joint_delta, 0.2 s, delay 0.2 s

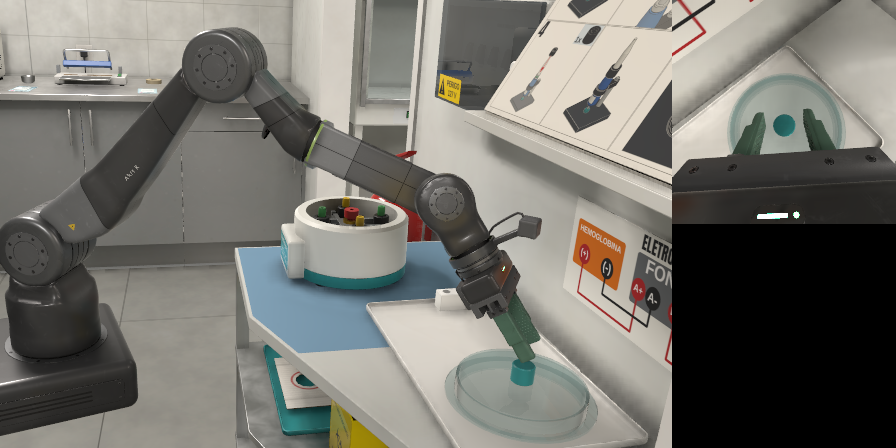R joints 38 52 58 -15 34 -158, 609 -543 98, 38 -47 -80, -77 -63 1, 46. Torso joints 407. Base. Camera -16 -1128 532, 45 83 -32, 88 -46 5

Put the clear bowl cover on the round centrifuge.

R499499503498498503500 B500500500
